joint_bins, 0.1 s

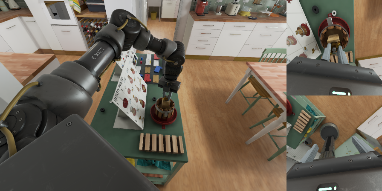R joints 135 38 -84 139 -81 49 -162, 322 -216 495, 0 0 -100, 0 -100 0, 110. L joints 102 23 -126 82 -60 15 -23, 598 253 194, 0 0 -100, 14 -99 0, 22. Torso joints 919. Base. Head 38 46. Camera 114 50 736, 54 43 -72, 62 -78 0

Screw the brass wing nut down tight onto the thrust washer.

127 128 128 128 128 127 129 255 126 129 130 127 127 127 85 0 129 128 128 128 128 128
